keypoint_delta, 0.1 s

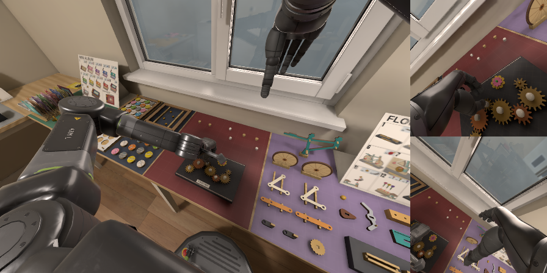R 137 143 300, 0 100 0, 40 0 92, 96, tips 15 -12 123, 21 106 124, 4 106 125, -13 107 122, -28 104 102. L 2 520 344, 0 100 1, -46 1 -89, 15, tips 15 -32 124, 24 -62 125, 7 -62 125, -10 -40 66, -22 -40 59. Camera 575, -2 74 67, 100 3 0

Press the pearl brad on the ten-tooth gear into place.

R499500499501499501501499501 L500513501499500496503500504t500500500i500500500m500500500r500500500l501501500
